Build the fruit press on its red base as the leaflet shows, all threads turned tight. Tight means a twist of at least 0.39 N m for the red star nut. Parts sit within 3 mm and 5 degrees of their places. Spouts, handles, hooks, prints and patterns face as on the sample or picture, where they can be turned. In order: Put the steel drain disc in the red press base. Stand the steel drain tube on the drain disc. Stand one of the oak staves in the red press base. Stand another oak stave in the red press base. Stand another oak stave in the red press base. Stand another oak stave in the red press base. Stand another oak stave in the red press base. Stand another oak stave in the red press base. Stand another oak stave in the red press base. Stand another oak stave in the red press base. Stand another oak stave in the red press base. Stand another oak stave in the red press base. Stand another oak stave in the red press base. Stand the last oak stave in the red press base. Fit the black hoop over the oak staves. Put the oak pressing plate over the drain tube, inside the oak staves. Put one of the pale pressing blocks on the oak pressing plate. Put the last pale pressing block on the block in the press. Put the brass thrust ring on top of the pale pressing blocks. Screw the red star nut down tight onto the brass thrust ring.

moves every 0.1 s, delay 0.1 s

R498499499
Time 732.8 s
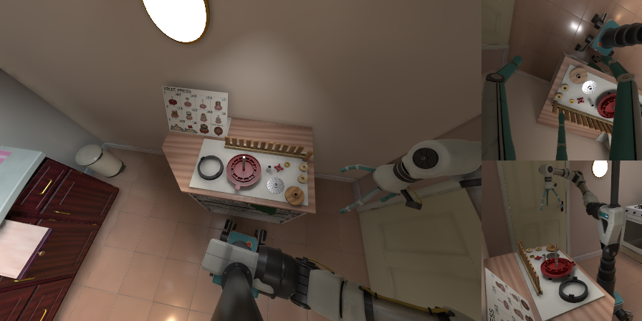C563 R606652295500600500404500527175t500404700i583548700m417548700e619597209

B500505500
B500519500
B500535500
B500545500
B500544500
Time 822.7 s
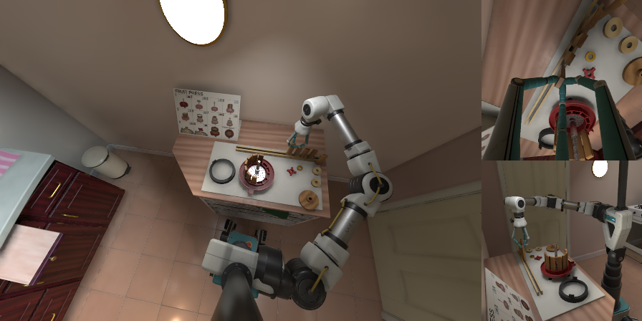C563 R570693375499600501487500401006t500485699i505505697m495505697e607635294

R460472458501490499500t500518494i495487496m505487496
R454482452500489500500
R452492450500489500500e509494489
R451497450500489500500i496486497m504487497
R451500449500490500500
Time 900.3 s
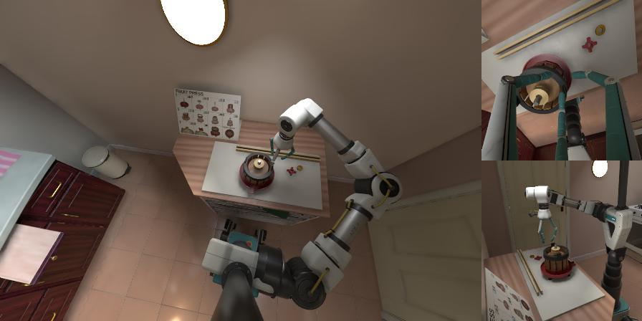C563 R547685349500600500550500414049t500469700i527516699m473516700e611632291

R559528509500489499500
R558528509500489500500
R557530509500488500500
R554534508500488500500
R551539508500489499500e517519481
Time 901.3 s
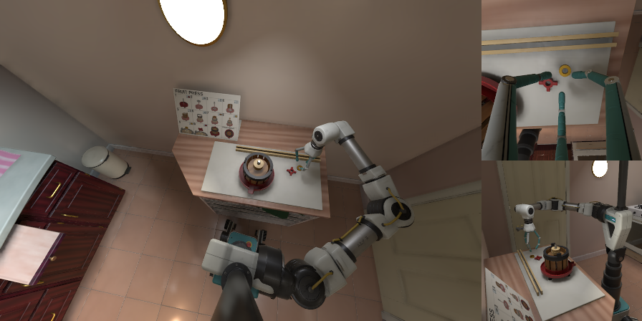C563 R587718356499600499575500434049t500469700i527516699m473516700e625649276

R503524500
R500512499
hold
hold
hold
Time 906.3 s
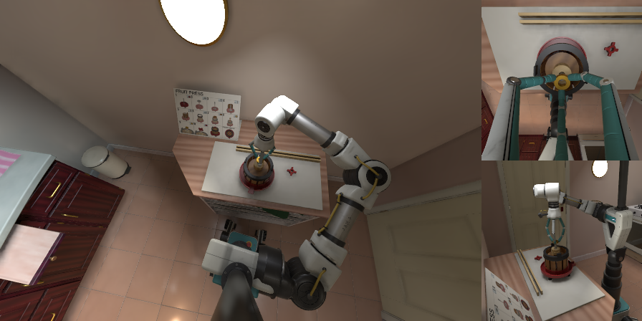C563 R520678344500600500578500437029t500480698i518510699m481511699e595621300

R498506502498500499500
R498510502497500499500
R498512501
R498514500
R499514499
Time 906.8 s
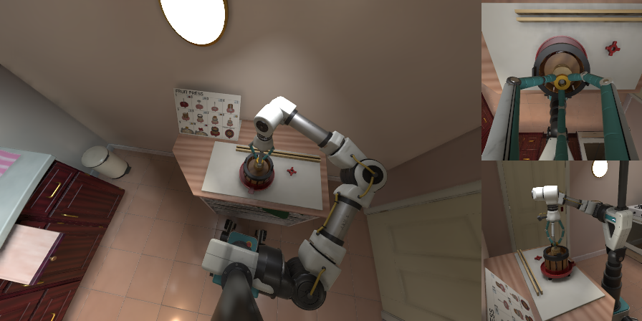C563 R520682344501600497578498437029t500480698i518510699m481511699e594624301

R499514499
R499513499
hold
hold
hold
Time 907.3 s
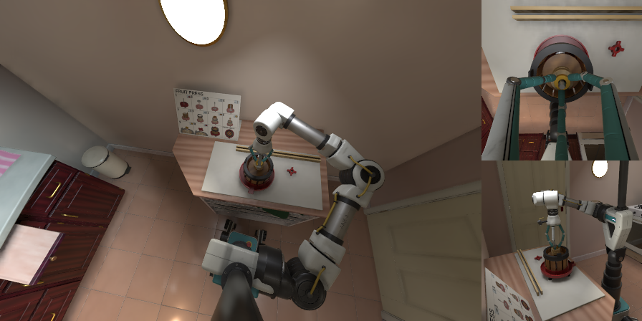C563 R520687344501600497578498437029t500480698i518510699m481511699e595626302

hold
R498500500t500504499i494498498m508495497
Rt500499500i500500501m500500501
Ri501500500m499500500
R499498499t500498500i501501500m499501500
R499491499t500498500i502501499m499501499
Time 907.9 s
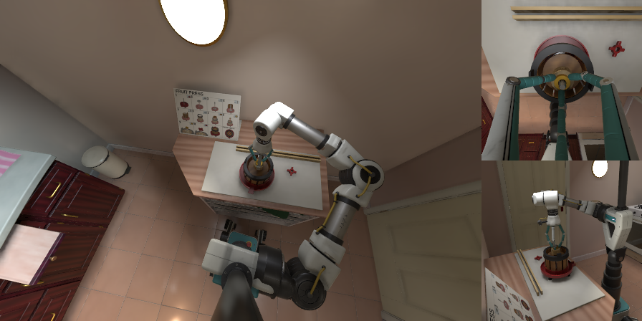C563 R520687344501600497578498437033t500478699i519511699m479512700e595626302

R500480499t500501500i500500499m501500500
R502468500500496500500t500495500i505503500m496502500
R507463500500491500500t500489501i510506501m491505501
R522472502500485500500t500483501i514508501m487508500
R537487503500480500500m490506500
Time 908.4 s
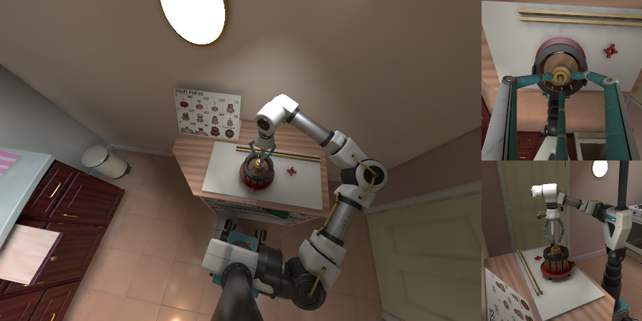C563 R523676345501600497583498444054t500467699i529517699m471516700e596622300

R548504504500477500500
R551516504501476500500t500498500
R549524505501476500500e533519479
R547527504501476500500
R546528504500476500500
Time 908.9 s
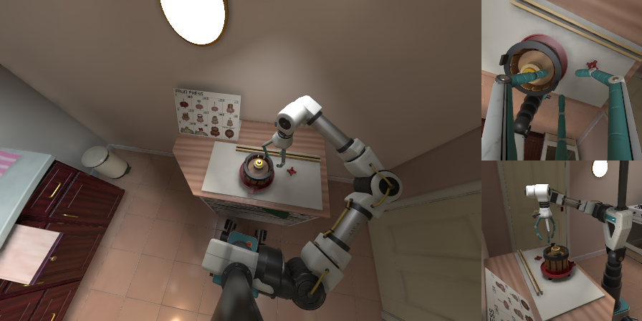C563 R544682347501600499597499476067t500460699i534520699m466520700e609629292

R546529504500476500500
R546531505500476500500
R544532505501476500500
R542535504501476500500
R538538503501476500500
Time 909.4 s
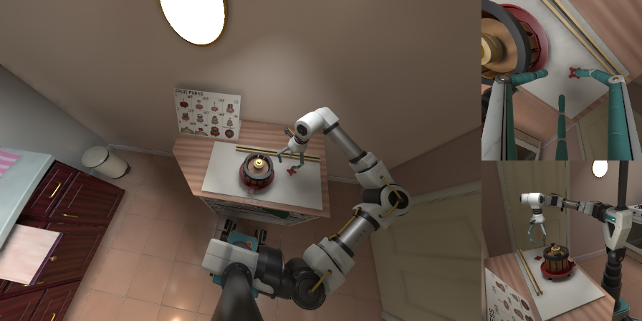C563 R563696350500600499599500511067t500460699i534520699m466520700e619639283

R533543502500476500500
R528546502500477500500
R521547502500478500500
R514545501501481500500e507519492
R507536500501487500500
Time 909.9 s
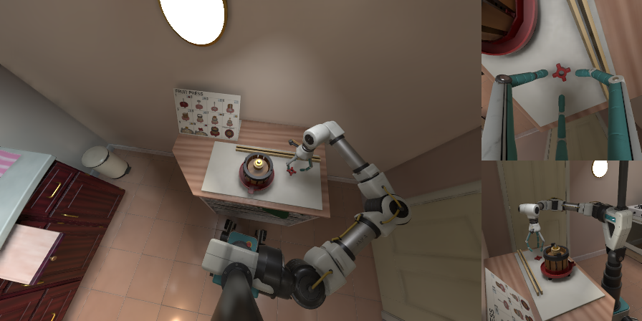C563 R575716351500600499590500544067t500460699i534520699m466520700e624649278

R502525499
R500513499
hold
hold
hold
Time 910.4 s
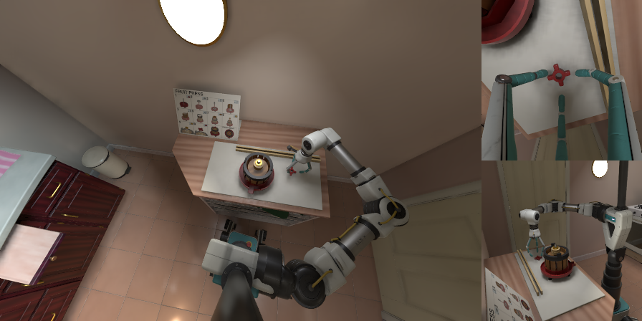C563 R576723351500600500587500548067t500460699i534520699m466520700e625651277

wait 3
R498505500
R498511500500499500500
R498516500
R499516500t500503500i498499500m503499500
R499511500t500508500i493496500m507496500
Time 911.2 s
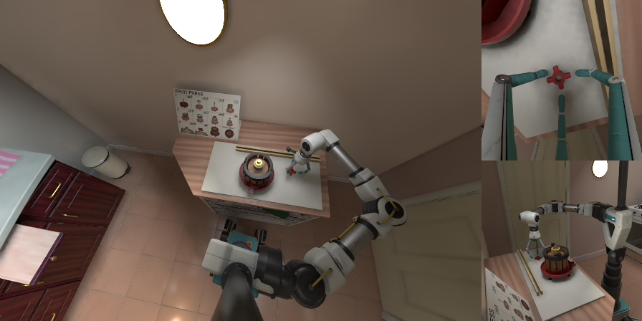C563 R576728351500600500587500549066t500461700i534520699m466520700e625653277

R499507499t500512500i490494500m510494500
Rt500512500i490494500m510494500
Rt500512500i490494500m511494500
Rt500501500i499500500m501499500
Rt500506498i492495498m508494497
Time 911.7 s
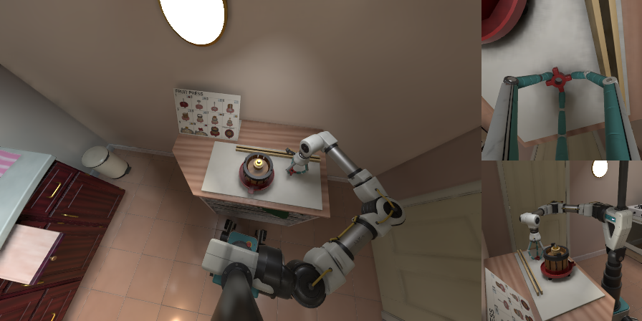C563 R576729351500600500587500549045t500472700i525515700m475516701e625654277

Rt500511496i485491495m515489494
Rt500516495i480488493m520487493
hold
R499497500i482489494
R499490499500498499500
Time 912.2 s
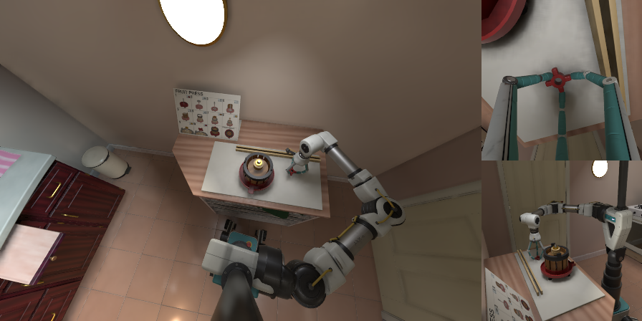C563 R576730351500600500587500549042t500473699i523514699m476515699e625654277

R498480499500495500500
R496467499500488500500
R495457499500483500500
R492452499500479500500
R489452498500478500500i482490494m518486493
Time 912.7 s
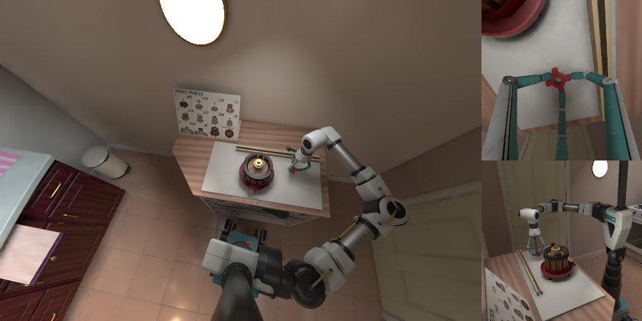C563 R575717351500600500577500564042t500473699i523513699m476515699e624649278

R486453498500477500500
R482454498500477500500e492479508
R478456498500477499500
R474458497500477499500
R471461497500478500500
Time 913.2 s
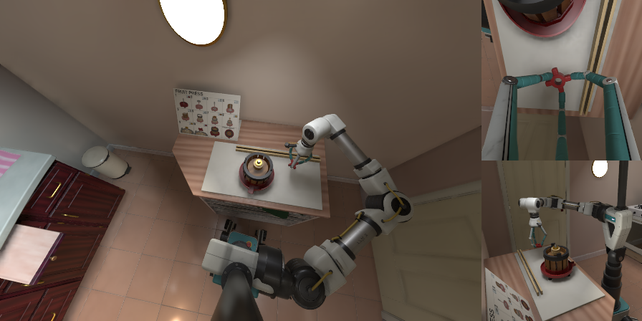C563 R568698351501600500551500586042t500473699i523514699m476515699e621640281

R467463497500478500500
R464467496500478500500
R461469496500477500500m518485494
R460472496499477500500e481478514
R459473496499477500500e480475513
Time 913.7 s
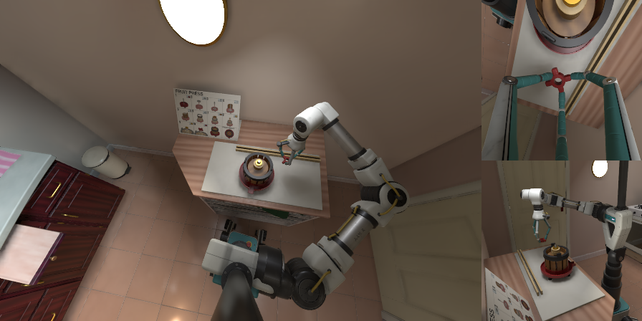C563 R553684349500600500519500598042t500472699i523514699m475514699e613633288

R458475496500478500500e478477514
R458475496500478500500e478483515
R457476495500478500500
R457477496500478500500
R456480495500477500500
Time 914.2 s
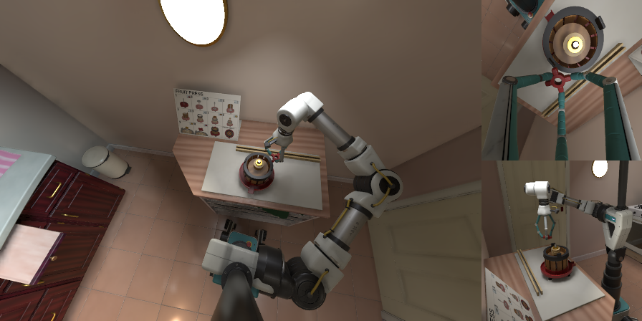C563 R536675348501600500486500599042t500472699i523514699m475514699e603625295

R456484495500478500500
R458495496500479500500
R463506496500480500500
R475514497500486500500
R487515498i484490495
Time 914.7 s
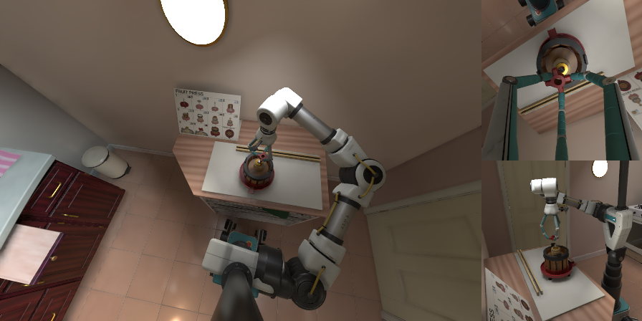C563 R520674346501600500457500590042t500472699i523514699m475514699e593624303

R495510499
hold
hold
hold
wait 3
R498502498500499499500
